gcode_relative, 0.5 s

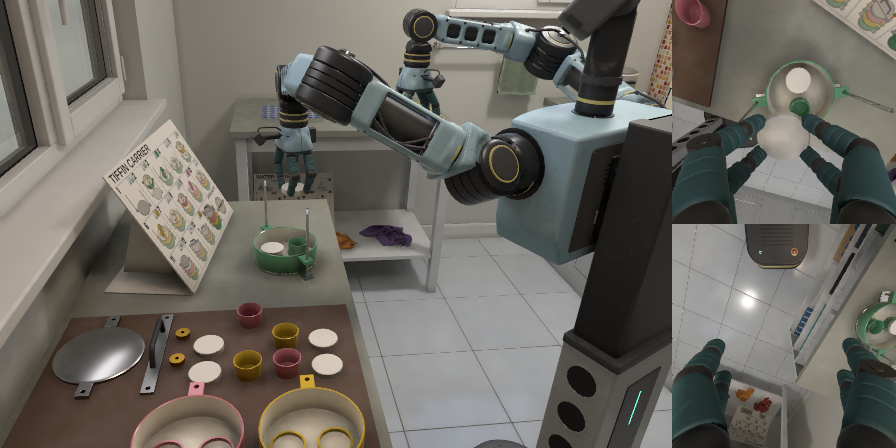R 473 47 302, 0 0 -100, 0 100 0, 112, tips 19 -66 131, 19 66 131, -19 66 131, -19 -66 131. L 477 364 204, 0 1 -100, 100 -9 -1, 33, tips 20 24 130, 19 -26 131, -19 -25 131, -19 25 130. Base. Camera -473 869 636, 75 -49 -44, -53 -84 2

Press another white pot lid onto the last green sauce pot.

T2 G91 G1 X26.9 Y-53.8 Z-74.5 A-0.1 B0.2 C6.1 S18.8
T2 M100 (index) 1.0 0.0 0.0
T2 M100 (middle) 1.0 0.0 -0.1
T2 M100 (ring) 1.0 -1.0 0.0
